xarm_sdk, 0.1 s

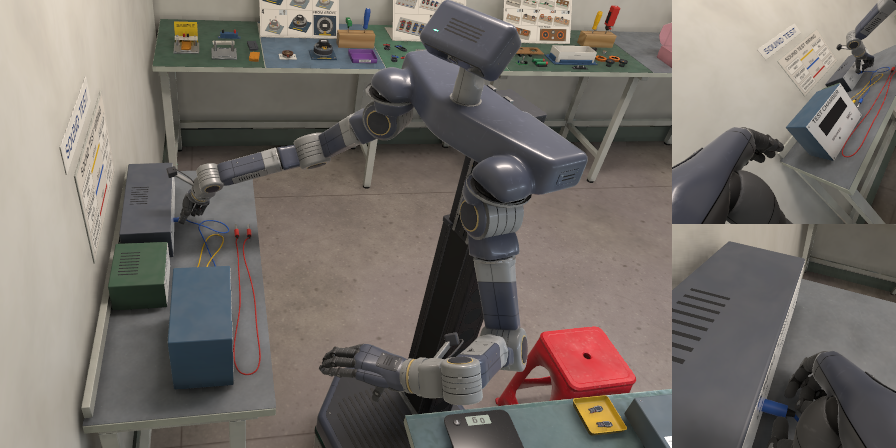R 549 -555 32, 47 6 -88, -33 -91 -24, 12, tips 17 28 107, 17 66 107, 6 43 74, -10 40 66, -21 39 59. L 421 311 256, 27 -34 -90, -56 71 -44, 96, tips 15 12 123, 21 -106 124, 4 -106 125, -13 -107 122, -28 -104 102. Base. Camera 839 897 1198, -39 -68 -62, -89 44 9
right.set_servo_cartesian([548.8, -554.6, 31.8, -164.6, -24.0, -26.4])
right.set_gripper_position(103)
right.move_thumb(17.1, 28.1, 106.5)
right.move_index(17.5, 66.3, 107.4)
right.move_middle(6.4, 43.2, 74.2)
right.move_ring(-9.7, 40.4, 65.6)
right.move_little(-21.2, 38.7, 59.2)
left.set_servo_cartesian([421.0, 310.7, 255.6, -154.2, 0.0, -141.7])
left.set_gripper_position(850)
left.move_thumb(15.0, 12.0, 123.1)
left.move_index(21.1, -105.6, 124.2)
left.move_middle(4.0, -106.2, 125.3)
left.move_ring(-12.6, -106.9, 121.5)
left.move_little(-28.2, -104.4, 102.2)
base.move(0.0, 0.0, 0.0)

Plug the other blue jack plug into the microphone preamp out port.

right.set_servo_cartesian([544.4, -549.2, 50.0, -164.5, -24.6, -22.9])
right.set_gripper_position(104)
right.move_thumb(16.7, 27.5, 106.5)
right.move_index(17.1, 66.6, 107.3)
right.move_middle(6.4, 43.3, 74.4)
right.move_ring(-9.8, 40.0, 65.5)
right.move_little(-20.9, 38.7, 59.2)
left.set_servo_cartesian([420.9, 310.5, 256.0, -154.1, 0.0, -141.7])
